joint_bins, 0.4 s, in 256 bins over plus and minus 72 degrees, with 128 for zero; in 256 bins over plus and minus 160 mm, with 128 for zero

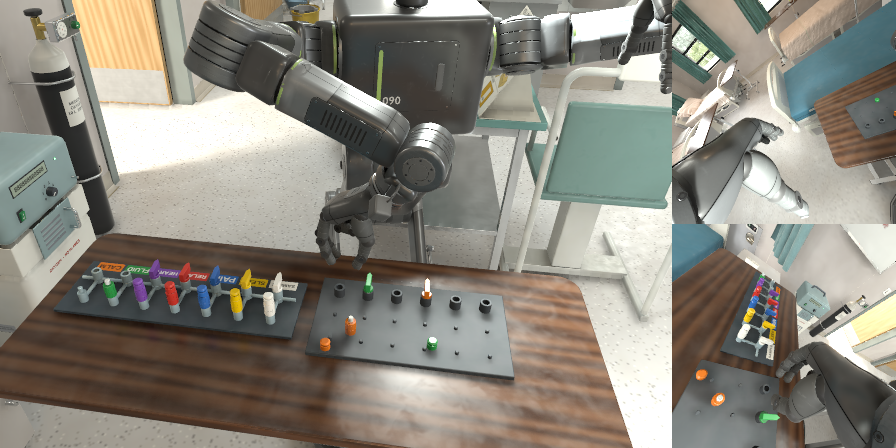R joints 113 20 -119 95 -66 105 8, 410 -164 960, 0 -1 -100, -54 -84 1, 25, tips 15 27 124, 24 67 126, 6 67 125, -10 40 66, -21 39 59. L joints 121 65 -65 121 95 -106 56, 354 270 1226, 0 0 -100, -100 0 0, 96, tips 15 12 123, 21 -106 124, 4 -106 125, -13 -107 122, -28 -104 102. Torso joints 285. Base. Camera 1052 -239 1476, -82 8 -57, 9 100 0

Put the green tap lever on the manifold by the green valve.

126 118 125 130 119 122 117 66 128 128 128 128 128 128 128 128 128 128 128 128 128 128 128 128 127 128 128 128 128 128 255 128 128 128 128 128 128 128 128 128 128 128 128 128 128 128 127 128 128 128
